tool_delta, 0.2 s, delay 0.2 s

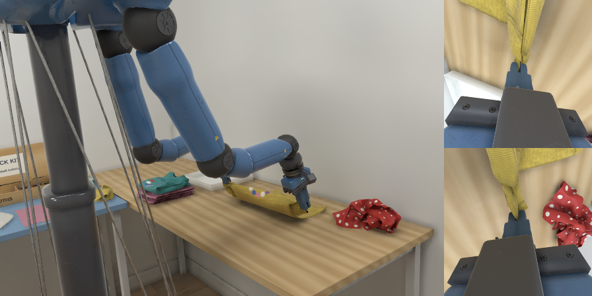R 240 480 1299, 27 95 19, 77 -33 55, 4. L -16 481 1653, 26 95 19, -77 32 -55, 3. Base. Camera 1368, -1 20 98, 100 7 0

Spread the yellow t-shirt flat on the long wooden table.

R498436488519500500498 L500565488481500500497 B500500500
